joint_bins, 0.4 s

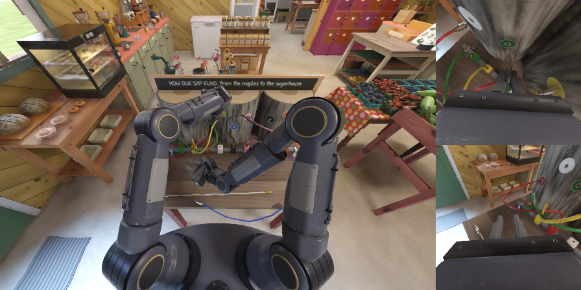R joints -21 45 15 131 -4 -45 144, 400 126 216, 55 74 -39, 82 -55 12, 23. L joints -22 60 7 54 -56 71 81, 673 57 245, 39 32 -86, 62 -78 -1, 13. Torso joints 562. Base. Head 0 50. Camera 51 -1 771, 64 0 -77, 0 -100 0

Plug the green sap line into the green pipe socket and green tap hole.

128 128 128 128 128 128 128 52 131 137 125 126 127 120 131 0 128 128 128 128 128 128
